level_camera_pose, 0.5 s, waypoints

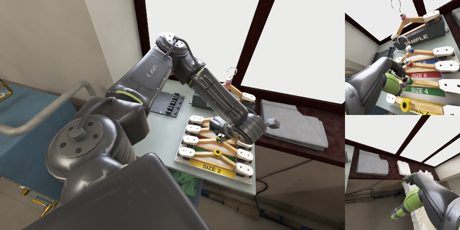R 515 241 154, 0 100 0, 81 0 59, 96, tips 15 -12 123, 21 106 124, 4 106 125, -13 107 122, -28 104 102. L 193 512 351, 0 100 3, 18 3 -98, 15, tips 16 -30 124, 24 -62 126, 5 -59 124, -10 -42 58, -21 -41 52. Base. Head 54 48. Camera 640, 0 74 67, 100 0 0
R629560288500600500581500559096t500500500i500500500m500500500r500500500l500500500 L548628338500600503518503402015t500500500i500500500m500500500r500500500l500500500 B500500500 E500500

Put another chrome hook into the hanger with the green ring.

R629560289 L548628338502600501420502440000t503472489i497520492m500510497r500499499l500499499
